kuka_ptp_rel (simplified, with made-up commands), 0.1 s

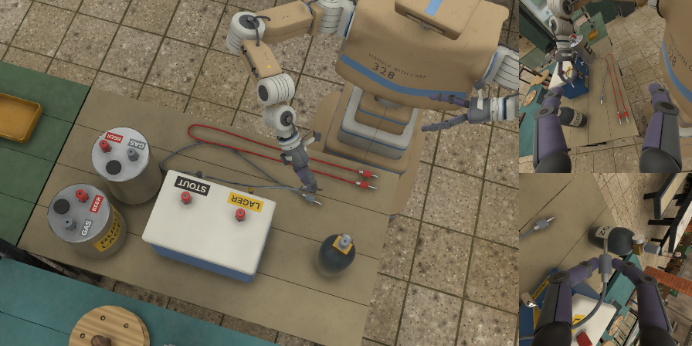R joints 120 42 -101 93 -50 19 103, 533 -161 263, 39 56 -73, 47 56 68, 14, tips 0 -16 145, 0 15 146. L joints 130 64 -81 138 -32 26 -172, 276 79 402, 14 -89 -44, -91 6 -41, 126, tips 0 75 146, 0 -74 147. Torso joints 383. Base. Camera 1056 -150 1703, -33 -10 -94, -33 94 2

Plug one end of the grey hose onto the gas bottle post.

R: PTP_REL {A1 3.06, A2 -1.65, A3 -1.18, A4 -1.48, A5 -0.21, A6 1.38, A7 -5.63}
R: GRIP(0.0)
R: SET_thumb({thumb_x 0.0, thumb_y 2.0, thumb_z -1.0})
R: SET_index({index_x 0.0, index_y -3.0, index_z -2.0})
L: PTP_REL {A1 -0.07, A2 0.01, A3 -0.04, A4 0.06, A5 0.02, A6 -0.08, A7 -0.06}
